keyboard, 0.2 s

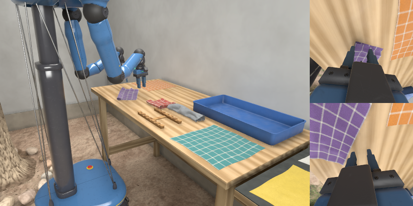R -89 408 1563, 6 100 3, 77 -7 63, 34. L -236 410 1715, 13 99 0, 98 -13 16, 38. Base. Camera 478, 0 32 95, 100 -1 0

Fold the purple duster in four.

R> a1 r1 w10 q4 L> a3 r1 w1 i1 e7
